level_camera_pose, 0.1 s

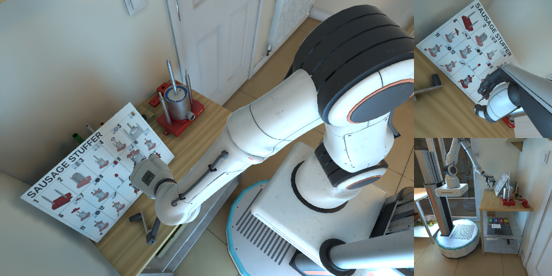R -215 731 266, 0 95 31, -83 -18 53, 32, tips 22 39 177, 33 93 178, 9 93 178, -15 57 93, -31 56 84. Base. Camera 1614, -4 86 52, 100 5 0
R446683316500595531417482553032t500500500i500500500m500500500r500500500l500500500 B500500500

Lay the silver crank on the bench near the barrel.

R443686307496595532406486530034t499500500i500501500m500501500r501500500l501500500
